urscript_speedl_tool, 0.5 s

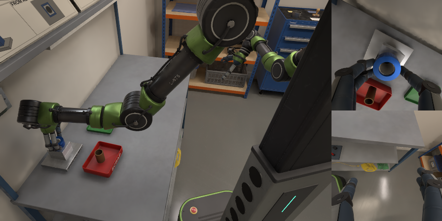R 375 672 1166, -53 79 30, 15 -26 95, 126, tips 0 -75 146, 12 74 147, -12 74 147. L -439 696 583, 1 100 -1, -18 1 98, 46, tips 0 33 145, 12 -32 147, -12 -29 146. Base. Camera 796, 1 66 75, 100 -2 0

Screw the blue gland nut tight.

speedl(in_tool([0.000, 0.000, 0.000, 0.00, 0.00, 0.00]), a=5) # right
rq_move(0) # right
set_thumb([0.000, 0.000, 0.000]) # right
set_index([0.000, 0.000, 0.000]) # right
set_middle([0.000, 0.000, 0.000]) # right
speedl(in_tool([0.007, 0.001, -0.004, -0.01, 0.03, 0.12]), a=5) # left
rq_move(158) # left
set_thumb([0.000, 0.061, 0.020]) # left
set_index([0.000, -0.054, 0.014]) # left
set_middle([0.000, -0.046, 0.014]) # left
set_base([0.000, 0.000, 0.000])
